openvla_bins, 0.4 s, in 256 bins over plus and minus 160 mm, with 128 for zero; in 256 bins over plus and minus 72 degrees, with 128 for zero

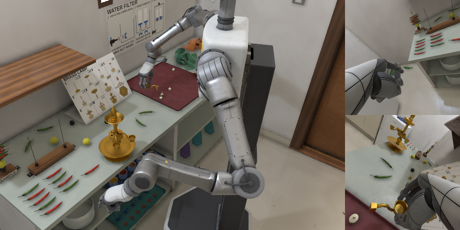R -164 -191 2070, -1 80 60, -57 49 -66, 27, tips 15 30 133, 26 73 135, 6 72 134, -11 47 60. L -201 347 1174, -3 80 60, 100 4 0, 0, tips 27 -85 102, 31 -119 131, 6 -43 70, -11 -41 64. Base. Camera 1189, 2 -80 -60

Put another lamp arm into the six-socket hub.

136 168 52 128 122 121 29 128 127 128 128 129 128 128 128 128 128 128 128 128 128 128 128 128 128 0 128 128 128 128 128 128 128 128 128 128 128 128 128 128 128
